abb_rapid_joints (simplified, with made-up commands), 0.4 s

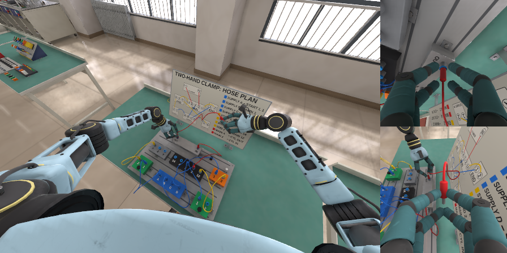R joints 26 38 -33 100 77 -58 50, 530 -85 277, 32 73 -60, 92 -40 0, 5, tips 19 -10 130, 19 11 130, -19 5 130, -19 -5 130. L joints 52 34 -77 55 95 -54 -161, 544 196 80, 7 -41 -91, 99 17 0, 14, tips 18 15 131, 19 -15 131, -19 -15 131, -19 15 131. Torso joints 888. Base. Camera 127 14 767, 58 11 -81, 18 -98 0
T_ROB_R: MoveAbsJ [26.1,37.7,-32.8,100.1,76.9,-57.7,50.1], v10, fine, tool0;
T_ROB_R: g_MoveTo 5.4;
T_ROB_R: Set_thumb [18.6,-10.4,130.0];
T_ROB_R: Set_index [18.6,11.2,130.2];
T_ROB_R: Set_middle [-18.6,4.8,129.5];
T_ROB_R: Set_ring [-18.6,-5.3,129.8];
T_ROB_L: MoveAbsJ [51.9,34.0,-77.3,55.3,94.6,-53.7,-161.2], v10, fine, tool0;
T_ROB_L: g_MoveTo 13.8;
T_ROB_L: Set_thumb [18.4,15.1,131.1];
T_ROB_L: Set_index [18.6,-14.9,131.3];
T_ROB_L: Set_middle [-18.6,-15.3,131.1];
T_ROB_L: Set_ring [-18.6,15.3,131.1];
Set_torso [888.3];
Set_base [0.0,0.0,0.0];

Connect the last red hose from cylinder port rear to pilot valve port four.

T_ROB_R: MoveAbsJ [26.0,37.7,-32.8,100.1,76.9,-57.6,50.0], v10, fine, tool0;
T_ROB_R: g_MoveTo 0.0;
T_ROB_R: Set_thumb [18.6,5.7,122.0];
T_ROB_R: Set_index [19.6,-15.7,114.2];
T_ROB_R: Set_middle [-18.6,-18.2,114.6];
T_ROB_R: Set_ring [-18.6,18.6,114.5];
T_ROB_L: MoveAbsJ [53.7,39.5,-77.7,64.0,92.9,-55.0,-154.6], v100, fine, tool0;
T_ROB_L: g_MoveTo 14.5;
T_ROB_L: Set_thumb [18.3,15.5,131.2];
T_ROB_L: Set_index [18.6,-15.3,131.3];
T_ROB_L: Set_middle [-18.6,-15.7,131.1];
T_ROB_L: Set_ring [-18.6,16.0,131.5];
